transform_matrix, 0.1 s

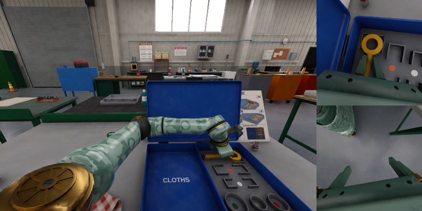R 390 -328 148, 1 0 -100, 98 18 1, 110. L 677 250 31, 50 -5 -87, -52 -81 -25, 17. Base. Head 56 20. Camera 195 77 429, 52 78 -35, 83 -56 0
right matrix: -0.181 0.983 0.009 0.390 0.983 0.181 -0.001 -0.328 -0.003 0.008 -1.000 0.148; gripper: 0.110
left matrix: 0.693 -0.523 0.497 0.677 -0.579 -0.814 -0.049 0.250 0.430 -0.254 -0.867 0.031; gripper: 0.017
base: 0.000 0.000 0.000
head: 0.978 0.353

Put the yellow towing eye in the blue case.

right matrix: -0.181 0.983 0.009 0.390 0.983 0.181 -0.002 -0.328 -0.003 0.008 -1.000 0.148
left matrix: 0.696 -0.525 0.490 0.676 -0.581 -0.813 -0.045 0.251 0.421 -0.253 -0.871 0.029; gripper: 0.027
